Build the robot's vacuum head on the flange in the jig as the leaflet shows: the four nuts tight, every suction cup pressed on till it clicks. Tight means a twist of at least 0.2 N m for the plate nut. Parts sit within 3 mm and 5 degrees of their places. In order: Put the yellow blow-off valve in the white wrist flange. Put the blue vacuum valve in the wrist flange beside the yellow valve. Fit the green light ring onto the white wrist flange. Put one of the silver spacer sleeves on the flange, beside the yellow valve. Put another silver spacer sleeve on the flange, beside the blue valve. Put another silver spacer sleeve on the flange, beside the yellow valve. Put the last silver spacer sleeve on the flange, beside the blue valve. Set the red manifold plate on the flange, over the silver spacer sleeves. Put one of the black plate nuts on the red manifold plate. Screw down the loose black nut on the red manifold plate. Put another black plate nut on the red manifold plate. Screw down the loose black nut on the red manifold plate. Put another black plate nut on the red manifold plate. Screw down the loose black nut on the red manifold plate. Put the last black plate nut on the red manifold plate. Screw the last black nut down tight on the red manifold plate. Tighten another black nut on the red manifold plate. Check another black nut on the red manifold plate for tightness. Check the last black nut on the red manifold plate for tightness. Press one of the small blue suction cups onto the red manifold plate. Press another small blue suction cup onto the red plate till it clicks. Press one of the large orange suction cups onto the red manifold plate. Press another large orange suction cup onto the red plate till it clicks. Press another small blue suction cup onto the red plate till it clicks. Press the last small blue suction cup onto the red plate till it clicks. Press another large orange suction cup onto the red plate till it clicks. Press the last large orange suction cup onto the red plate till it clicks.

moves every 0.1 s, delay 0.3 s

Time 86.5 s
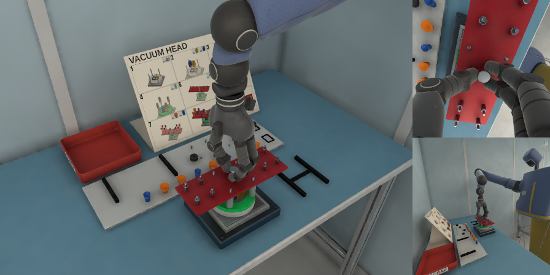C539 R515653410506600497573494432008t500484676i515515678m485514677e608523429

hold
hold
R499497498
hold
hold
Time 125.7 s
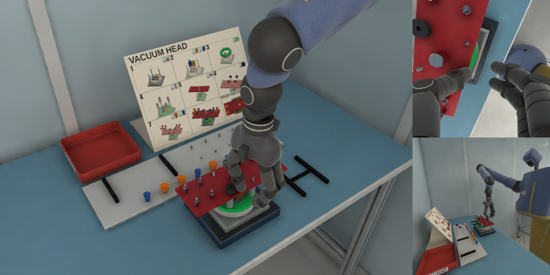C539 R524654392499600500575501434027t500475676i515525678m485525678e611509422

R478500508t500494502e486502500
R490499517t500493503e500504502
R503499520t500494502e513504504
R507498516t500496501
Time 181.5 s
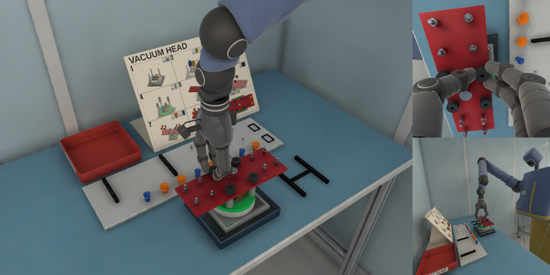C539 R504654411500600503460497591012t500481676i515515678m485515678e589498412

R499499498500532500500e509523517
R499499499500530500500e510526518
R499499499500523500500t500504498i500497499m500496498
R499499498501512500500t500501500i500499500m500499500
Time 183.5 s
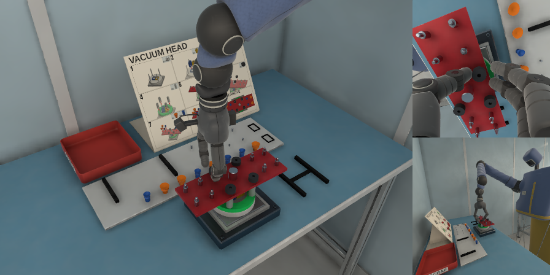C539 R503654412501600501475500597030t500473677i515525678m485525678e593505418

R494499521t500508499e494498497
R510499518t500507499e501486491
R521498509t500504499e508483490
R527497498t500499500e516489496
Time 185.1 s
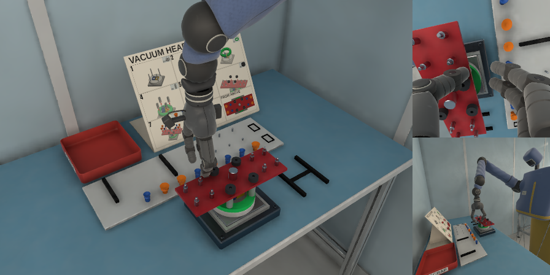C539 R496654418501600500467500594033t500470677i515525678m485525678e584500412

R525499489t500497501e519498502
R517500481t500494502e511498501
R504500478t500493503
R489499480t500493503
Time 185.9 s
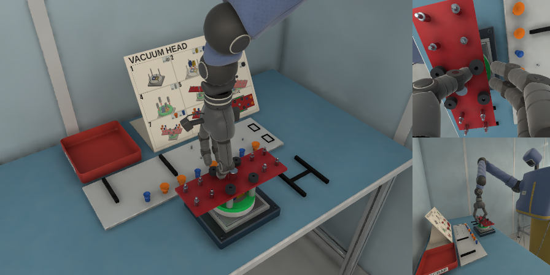C539 R505654414500600500467500594031t500472678i515525678m485525678e591498413

R496499520t500507499
R510499518t500507498
R521499510t500506498
R528499499e521497502
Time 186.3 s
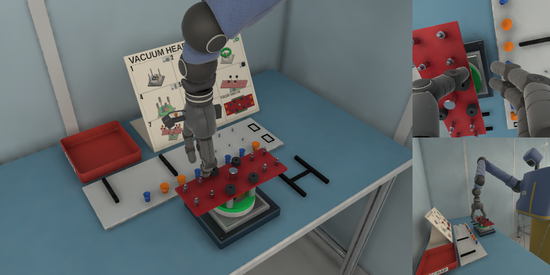C539 R496654418501600500467500594033t500469678i515525678m485525678e584500412

R525499489t500498501e518496501
R517499481t500494502e511497500
R504499478t500493503
R490500479t500492503
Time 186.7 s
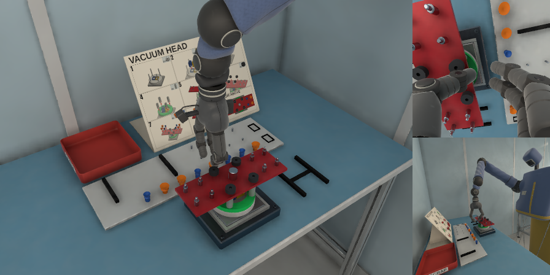C539 R504654422500600500467500595022t500481674i515525678m485525678e590499413

R485500485
R489499493t500498500
hold
hold
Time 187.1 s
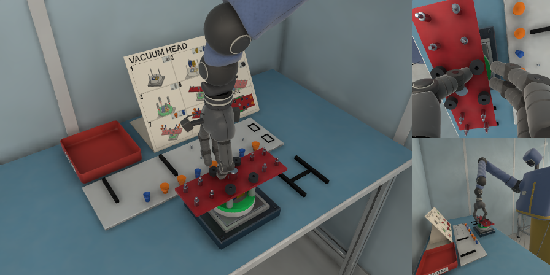C539 R505654413500600500467500594030t500472677i515525678m485525678e591498413

Rt500502499
hold
R498499499t500503499
R489499502
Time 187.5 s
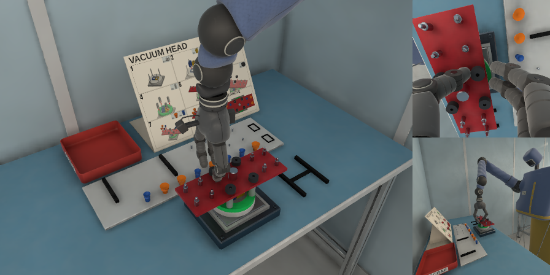C539 R503654413500600500467500595031t500471677i515525678m485525678e589498412

R478499507t500503500
R478499514t500505499
R487499520t500508498
R503499520t500508498
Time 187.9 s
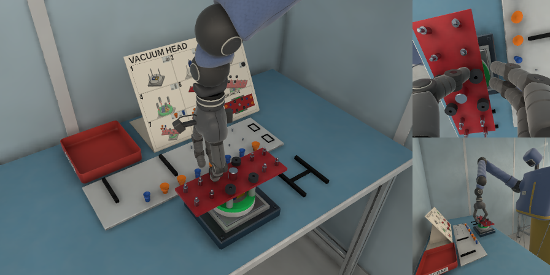C539 R501654413500600500467500595033t500469677i515525678m485525678e588499412

R517499515t500505499
R524498504t500499500e519497502
R526498493t500497501
R519499484t500494502
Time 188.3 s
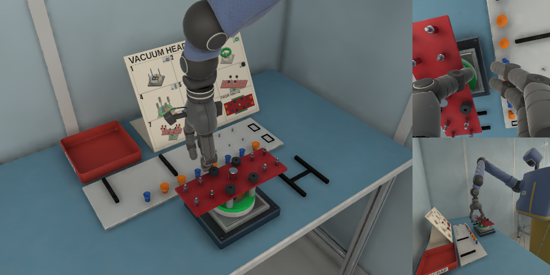C539 R498654422501600500468500595025t500477676i515525678m485525678e585501413

R510499479t500494502
R496499479t500494502
R484499483
R475499492
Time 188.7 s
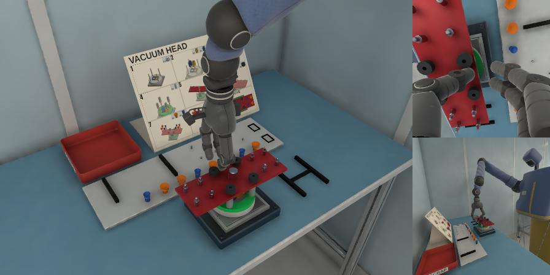C539 R507654419500600500467500595026t500476676i515525678m485525678e593498413

R472499503t500501499
R478499513
R488499520t500506498e492505502
R503499520t500507498e504502503
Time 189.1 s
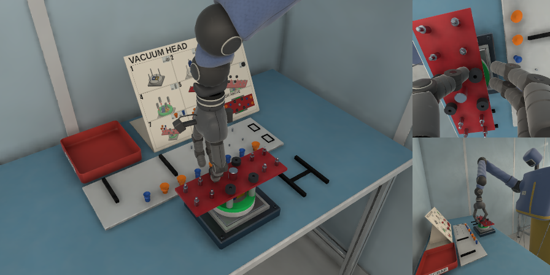C539 R501654414500600500467500594035t500468678i515525678m485525678e588499412

R516499515t500507498e514501504
R525498504t500504499e520499504
R528499494t500500501e521498503
R521499485t500497502m500499500e515498502
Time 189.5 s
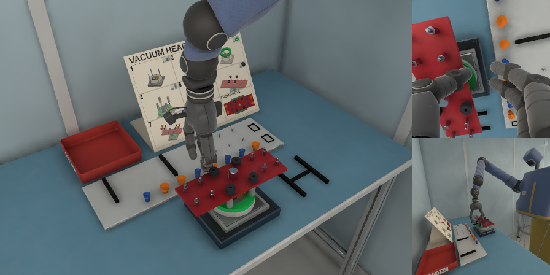C539 R497654421500600500468500595027t500475676i515525678m485525678e584500413

R510500479t500495502e506499500
R495499480t500496501e494500499
R484499484e485503499
R475499493t500497501e480505500
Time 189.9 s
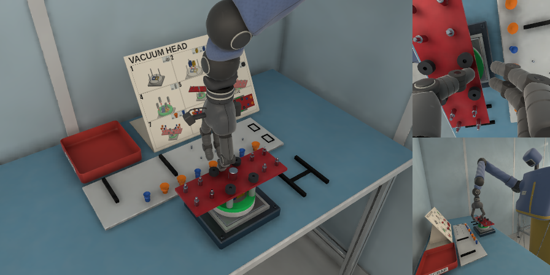C539 R507654419500600500468500595025t500477676i515525678m485525678e593498413

R471499503t500501500e478507500
R478499514t500504499e484507501
R488499520t500507498
R503499520t500507498
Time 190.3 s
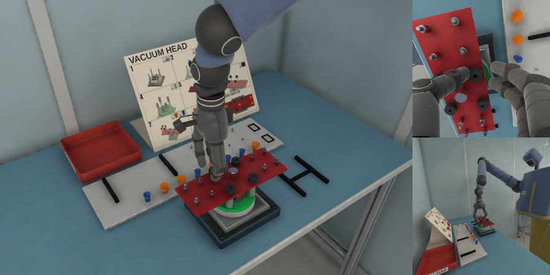C539 R501654414500600500467500594034t500468678i515525678m485524678e588498412

R516499515t500506498
R524498504t500502499
R527498494
R521499485t500497502
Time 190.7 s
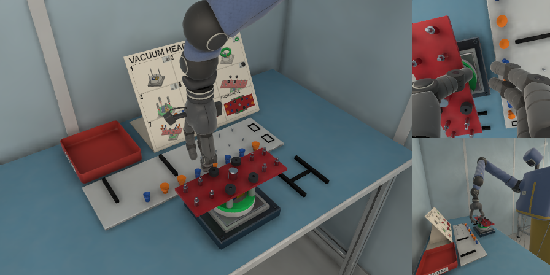C539 R497654421500600500468500595026t500476676i515525678m485524678e584500412

R511500479t500494503
R497499480t500495502
R484499484t500495501
R475499493t500496501e478503498
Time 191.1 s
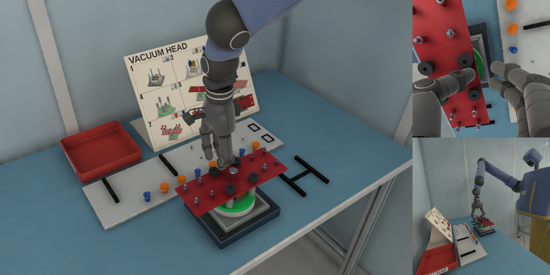C539 R507654418500600500467500595023t500479675i515525678m485524678e593498413

R471499504e477505499
R478499514t500503499e484507501
R488499520t500506498e494507503
R503499520t500507498e506505505
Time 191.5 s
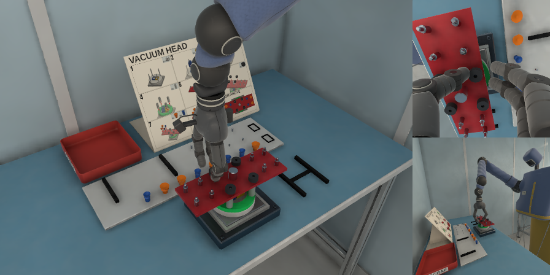C539 R501654414500600500467500594034t500468678i515525678m485524678e588498412

R516499515t500506499e515502505
R525498505t500503500e520499504
R527498494e521497503
R521499485t500497501e515497501
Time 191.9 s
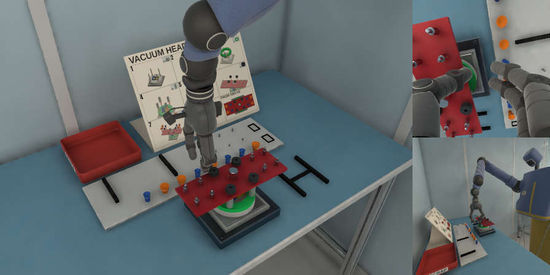C539 R497654421500600500468500595027t500475676i515525678m485524678e584500412

R511500479t500494501
R496500478t500494501
R485499482t500495501
R487499490t500497501
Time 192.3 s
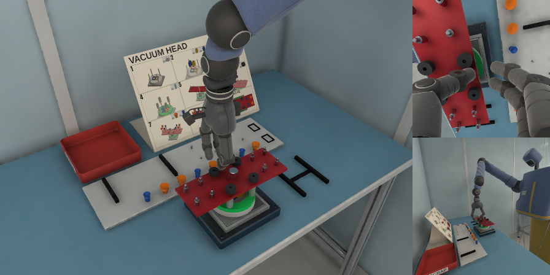C539 R507654419500600500468500595024t500478676i515525678m485524678e593498413

hold
R499499499t500501500
hold
Rt500502500
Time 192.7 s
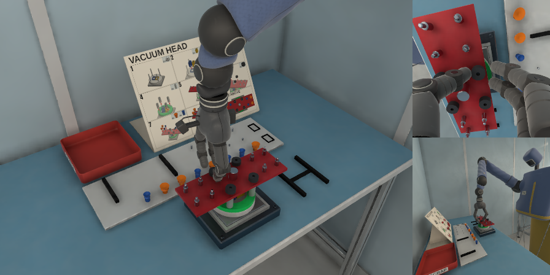C539 R503654413500600500467500595030t500472677i515525678m485524678e589498412

Rt500502499
Rt500503499
hold
hold
